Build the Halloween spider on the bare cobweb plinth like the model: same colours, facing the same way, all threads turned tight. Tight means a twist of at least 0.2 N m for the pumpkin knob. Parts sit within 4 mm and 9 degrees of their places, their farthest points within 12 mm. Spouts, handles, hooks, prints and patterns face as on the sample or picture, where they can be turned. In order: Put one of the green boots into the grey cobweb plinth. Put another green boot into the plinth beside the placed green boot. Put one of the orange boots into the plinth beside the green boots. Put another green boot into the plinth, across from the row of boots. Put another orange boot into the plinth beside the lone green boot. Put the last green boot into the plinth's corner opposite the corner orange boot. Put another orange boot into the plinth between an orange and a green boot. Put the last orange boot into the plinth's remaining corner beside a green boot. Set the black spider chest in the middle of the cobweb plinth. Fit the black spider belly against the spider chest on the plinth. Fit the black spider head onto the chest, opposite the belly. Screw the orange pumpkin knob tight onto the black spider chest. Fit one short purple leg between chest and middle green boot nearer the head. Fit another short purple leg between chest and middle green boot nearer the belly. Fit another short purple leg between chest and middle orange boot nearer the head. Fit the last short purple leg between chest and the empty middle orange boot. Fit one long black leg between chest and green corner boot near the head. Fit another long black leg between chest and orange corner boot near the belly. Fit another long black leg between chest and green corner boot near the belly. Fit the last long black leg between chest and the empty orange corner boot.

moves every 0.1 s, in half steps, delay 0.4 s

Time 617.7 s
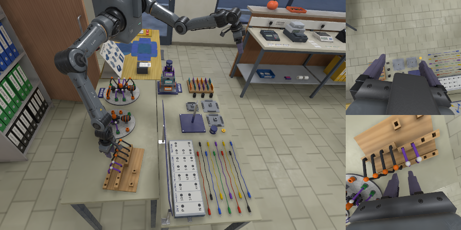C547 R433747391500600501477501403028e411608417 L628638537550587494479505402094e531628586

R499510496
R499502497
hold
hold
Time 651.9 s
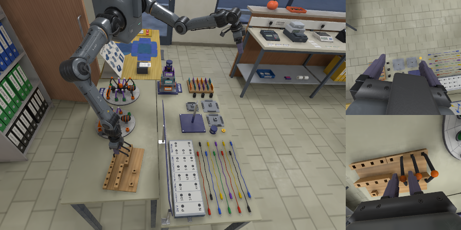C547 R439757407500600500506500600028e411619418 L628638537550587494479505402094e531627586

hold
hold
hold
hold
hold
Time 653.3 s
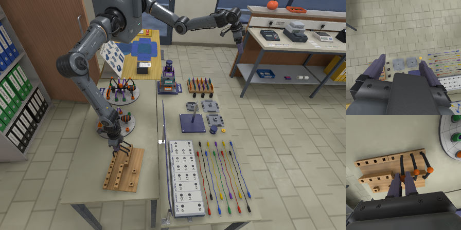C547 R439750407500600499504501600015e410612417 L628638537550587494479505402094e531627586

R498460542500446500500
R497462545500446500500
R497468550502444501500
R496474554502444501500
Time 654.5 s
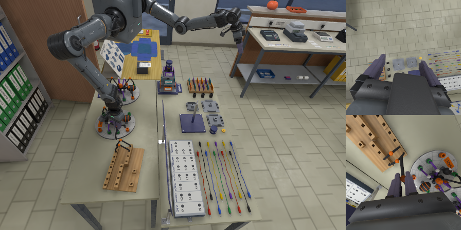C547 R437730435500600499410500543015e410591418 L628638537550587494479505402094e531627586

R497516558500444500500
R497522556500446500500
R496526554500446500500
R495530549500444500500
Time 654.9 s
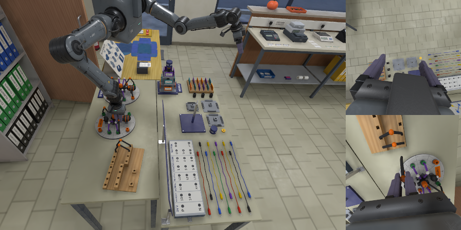C547 R437731448500600500400500501015e410595417 L628638537550587494479505402094e531627586

R497534545500444500500
R498540542500446500500
R498542535500450500500
R498538523500458500500
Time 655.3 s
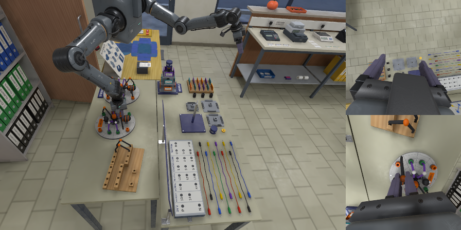C547 R436736460500600500409500459015e410605417 L628638537550587494479505402094e531627586

R498532512500468500500
R498524506500478500500
R499516502500486500500
R502508501
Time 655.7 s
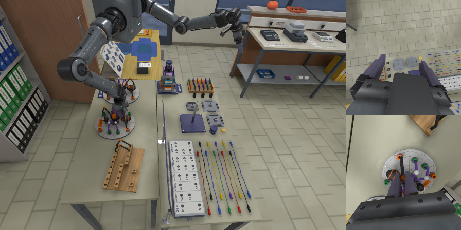C547 R436745469500600500432500427015e408619419 L628638537550587494479505402094e531627586

hold
R500500500500500500500
hold
hold
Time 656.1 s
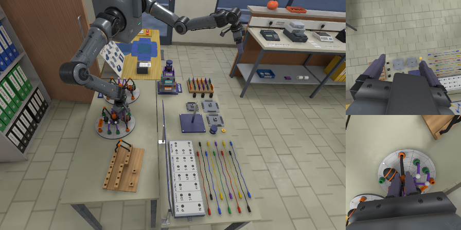C547 R435749470500600500444500417015e408625420 L628638537550587494479505402094e531627586

R500502500
R500506500
R500508500
R500510500
R500510500
R500510500
R500510500
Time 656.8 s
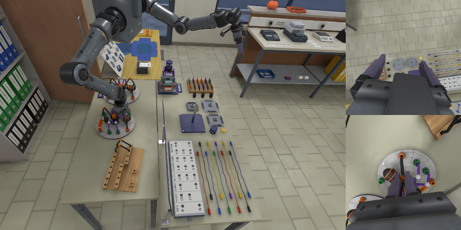C547 R435750470500600500444500417015e408626421 L628638537550587494479505402094e531627586

R500510500
R500512500e506508500
R500514500
R503512499
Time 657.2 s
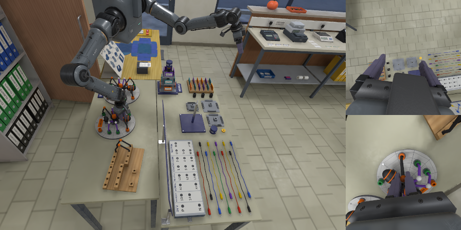C547 R435753470500600500444500417015e407628421 L628638537550587494479505402094e531627586

R502512501
R502514501
R500514500
R500516500
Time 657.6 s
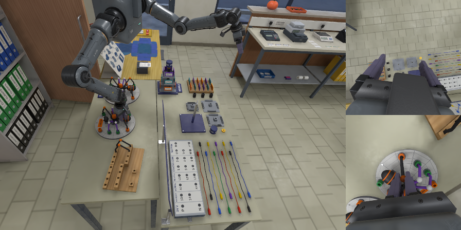C547 R435755470500600500444500417015e408629421 L628638537550587494479505402094e532628586

R500520500
hold
hold
R498518499
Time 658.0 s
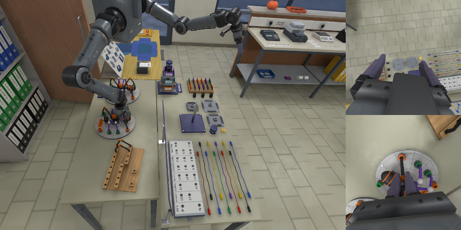C547 R435756470500600500444500417015e408630422 L628638537550587494479505402094e532628586

hold
R500516500500500500513
R499508502
R499502502
R500500500
hold
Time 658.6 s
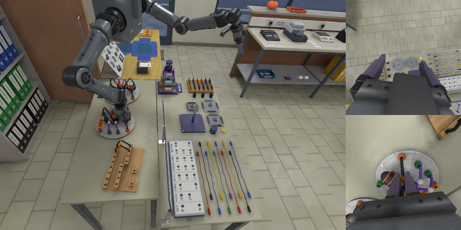C547 R435756470500600500444500417015e408631422 L628638537550587494479505402094e531628586

R501498498
hold
hold
hold
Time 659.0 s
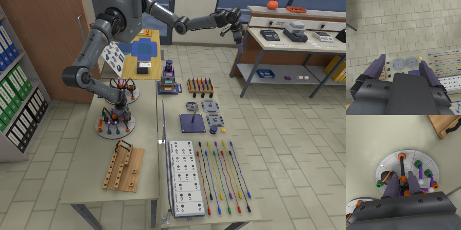C547 R435757470500600500444500417028e408631422 L628638537550587494479505402094e532628586

R500490500
R500476500
R500464494500498500500
R500456487500496500500
R503460467500488500500
R505470443500482500500
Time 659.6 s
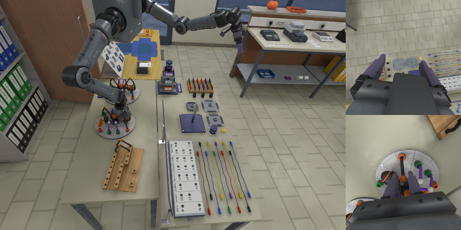C547 R435756470500600500444500417028e408630422 L628638537550587494479505402094e532628586

R506478415500476500500
R507484396500472500500
R508490386500470500500
R507498384500470500500
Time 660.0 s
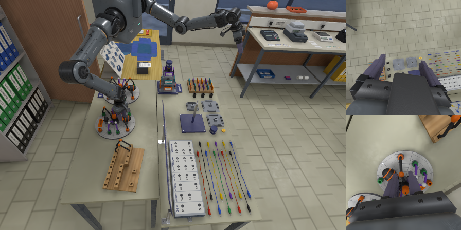C547 R436747466500600500448500415028e409621419 L628638537550587494479505402094e532628586

R507506388500470500500
R509510397500472500500
R506516415500476500500
R504522436499480502500
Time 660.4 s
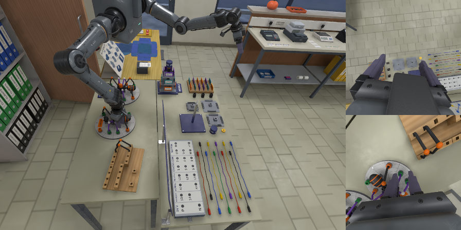C547 R437743445500600500467500406028e409607417 L628638537550587494479505402094e532628586

R502524463500488500500
R502520484500494500500
R498512495
hold
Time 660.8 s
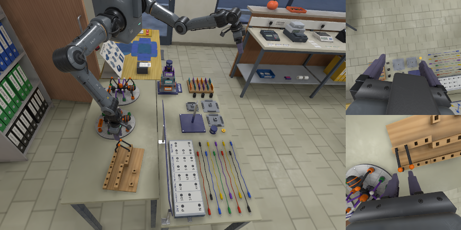C547 R439745422500600500487500401028e410606417 L628638537550587494479505402094e532628586

hold
hold
R502508501
R502516501
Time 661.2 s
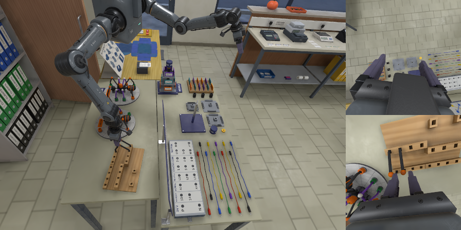C547 R439749416500600500494500400028e410610417 L628638537550587494479505402094e532628586

R504526501
R503532499
R502528501
R500520500
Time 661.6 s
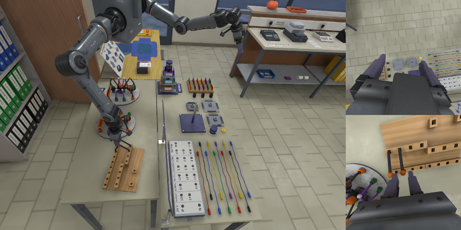C547 R439751416500600500494500400028e410611417 L628638537550587494479505402094e532628586

R501510498
hold
hold
hold
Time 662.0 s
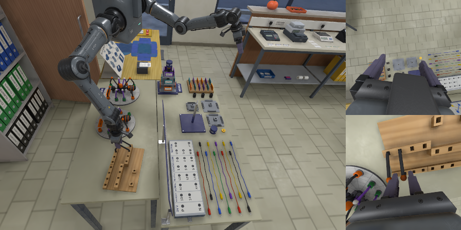C547 R439757417500600500494500400028e410617418 L628638537550587494479505402094e532628586

R500500500500500500472
hold
hold
hold
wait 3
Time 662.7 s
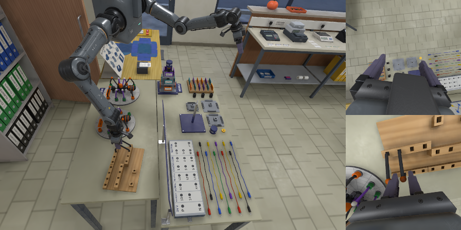C547 R439757416500600500494500400028e410618418 L628638537550587494479505402094e532628586

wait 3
R500490500
R500478500
R500470500
R500466500500502500500
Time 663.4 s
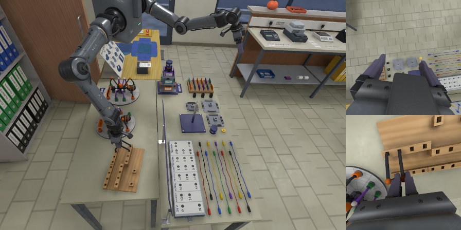C547 R439757416500600500494500400015e410618418 L628638537550587494479505402094e532628586

R499460502500512500500
R500452506500524500500
R498442516500536500500
R496434528500544500500
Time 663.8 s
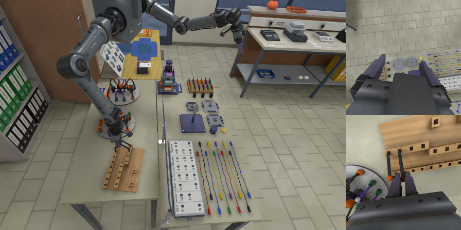C547 R440752417500600500493500400015e410614417 L628638537550587494479505402094e532628586

R496434543500550500500
R495440556500552500500
R495450568502554501500
R495460575502554501500
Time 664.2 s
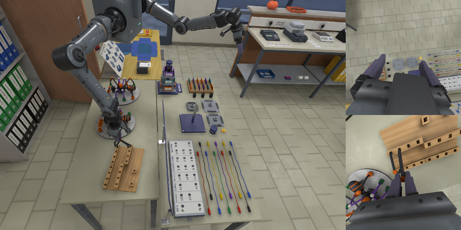C547 R439740419500600500472500404015e410603417 L628638537550587494479505402094e532628586

R494472578500554500500
R492480582500554500500
R494488585500554500500
R493496587500554500500
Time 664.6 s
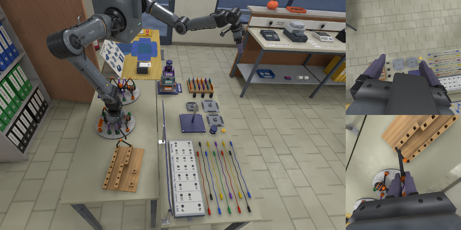C547 R438728432500600500436500423015e410590418 L628638537550587494479505402094e532628586

R493504587500554500500
R494510585500554500500
R494516583500554500500
R492522582500554500500
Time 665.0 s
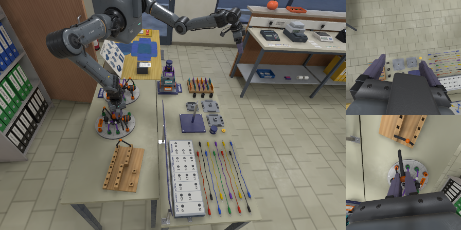C547 R437724451500600500410500456015e410590418 L628638537550587494479505402094e532628586

R492528582500554500500
R493534580500554500500
R494538576500554500500
R494544572500554500500
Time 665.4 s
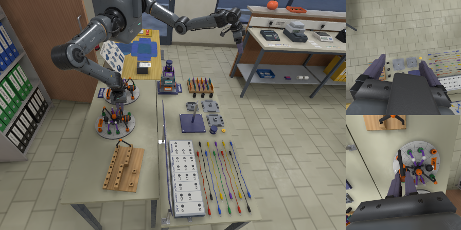C547 R435726470500600500400500496015e409603417 L628638537550587494479505402094e532628586

R495550564500552500500
R495552556500548500500e498574531
R497548539500540500500
R500542525501530498500
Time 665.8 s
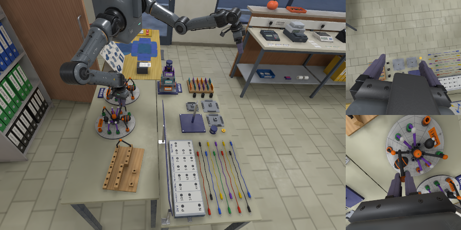C547 R434734487500600500407500537015e409624420 L628638537550587494479505402094e532628586

R498530512501520498500
R499520504500512500500
R502510501500506500500
hold
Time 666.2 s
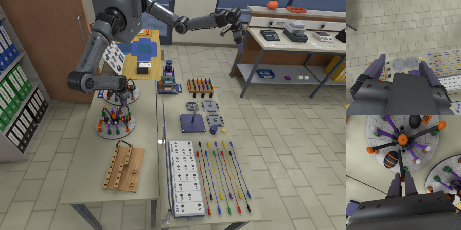C547 R433746498500600500425500566015e408641426 L628638537550587494479505402094e531627586

hold
hold
hold
R500502500
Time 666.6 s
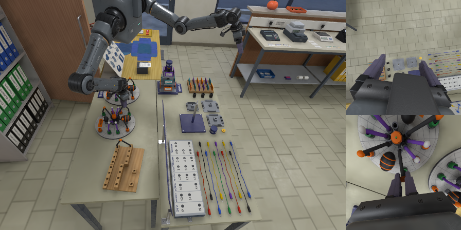C547 R433749499500600500431500572015e407644429 L628638537550587494479505402094e531627586

R500506500
R500508500
R500508500
R500510500
R500510500
R500510500
R500510500
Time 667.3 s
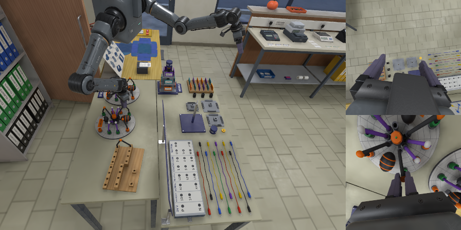C547 R433750499500600500431500572015e407645429 L628638537550587494479505402094e531627586

R499510502
R500512500
R500512500
R500512500
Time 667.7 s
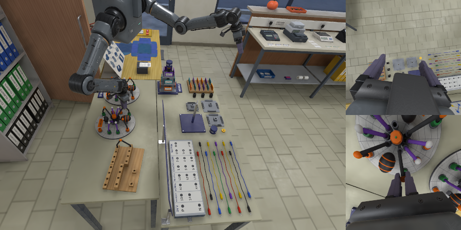C547 R433753499500600500431500572015e407646430 L628638537550587494479505402094e531627586

R500512500
R500512500
R500512500
R500518500
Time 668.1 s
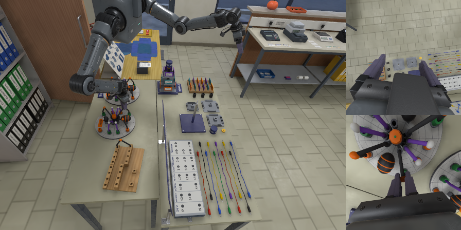C547 R433755499500600500431500572015e407647430 L628638537550587494479505402094e531627586

R500520500
hold
hold
hold
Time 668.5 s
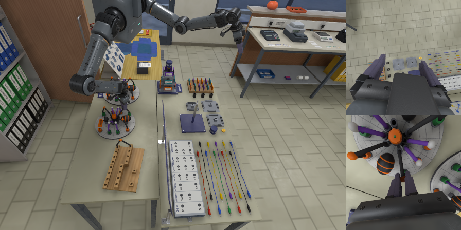C547 R433756499500600500431500572015e407648431 L628638537550587494479505402094e531627586

R500510500500500500513
R500502500
hold
hold
hold
